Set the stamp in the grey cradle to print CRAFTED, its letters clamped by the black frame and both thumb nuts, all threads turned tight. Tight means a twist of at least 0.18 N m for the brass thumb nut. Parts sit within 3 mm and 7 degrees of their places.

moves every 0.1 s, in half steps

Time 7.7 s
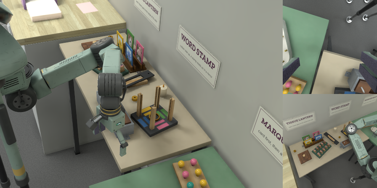C539 R484714450500600500436500577120e474679536

hold
B503503500
B510510500
B519519500
B527528500
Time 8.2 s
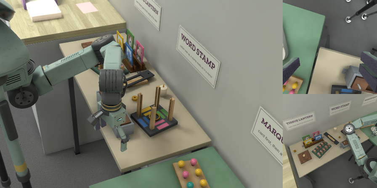C539 R484714455500600500436500577120e475679541

B533534500
B536537500
B535535500
B530530500
B524523500
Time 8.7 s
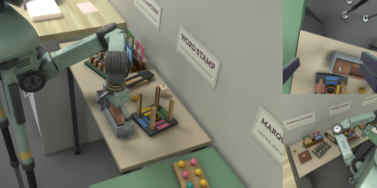C539 R487714482500600500436500577120e477679566

B514514500
hold
hold
hold
hold
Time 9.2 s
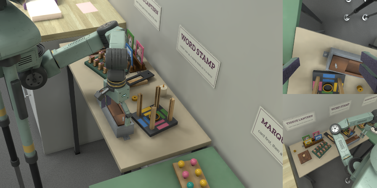C539 R487714485500600500436500577120e477679571

hold
hold
R498496510500500500480
R498492524
R494486544
R491480563
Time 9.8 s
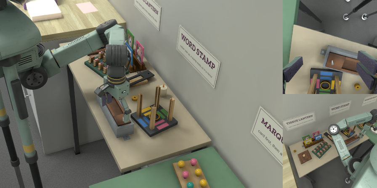C539 R487713488500600500436500577111e476679575

R490472586
R488468599e445478585
R487466603e435476588
R487466606e435488583
R487472606e427488580
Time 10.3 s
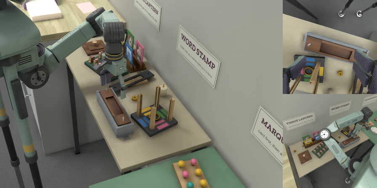C539 R483705514500600499436501577100e462677596

R489476609501496501500e421490577
R487480609501478501500
R487488609501456501500
R487494609501432501500
R488498604501416501500
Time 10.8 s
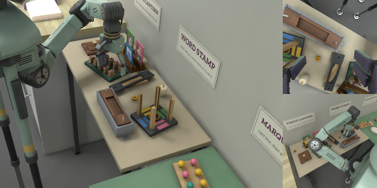C539 R480700543500600499417500556100e440676615

R487498603501408501500
R487500600501410501500
R488500604501408499500
R490500600501412499500
R490502600501412501500
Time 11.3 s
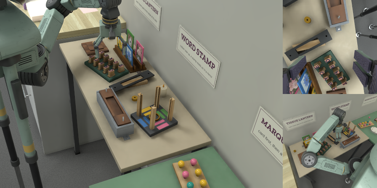C539 R477700570500600500403500476100e413674624

R488506596501418501500
R489510587500436500500
R491514572501460499500
R493516551503480500500
R496512531501492501500
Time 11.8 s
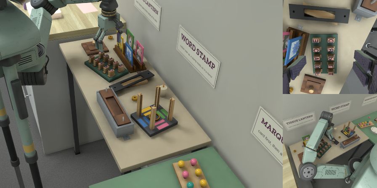C539 R474703590500600500426500433100e397674626

R498506513
R500502506
hold
R500500500
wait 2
R501500499
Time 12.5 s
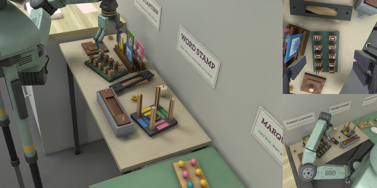C539 R474704592500600500427500432100e397675627

R500500497
hold
hold
hold
R505510506500500500460
R509522513500500500460e497506503
